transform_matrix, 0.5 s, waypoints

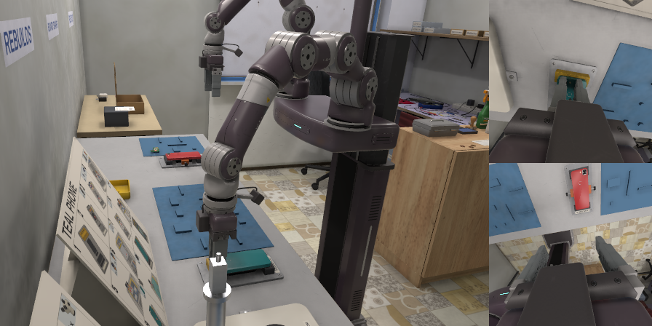R 344 -228 284, 0 0 -100, 0 -100 0, 94. L 488 410 42, 1 1 -100, 0 -100 -1, 18. Base. Camera 690 1092 534, -32 -88 -35, -94 32 6
right matrix: 1.000 0.000 -0.001 0.344 0.000 -1.000 0.000 -0.228 -0.001 0.000 -1.000 0.284; gripper: 0.094
left matrix: 1.000 -0.003 0.007 0.488 -0.003 -1.000 0.006 0.410 0.007 -0.006 -1.000 0.042; gripper: 0.018
base: 0.000 0.000 0.000

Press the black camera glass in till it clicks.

right matrix: 1.000 0.000 -0.001 0.346 0.000 -1.000 0.000 -0.227 -0.001 0.000 -1.000 0.283
left matrix: 1.000 -0.004 0.005 0.488 -0.004 -1.000 0.002 0.410 0.005 -0.002 -1.000 0.039
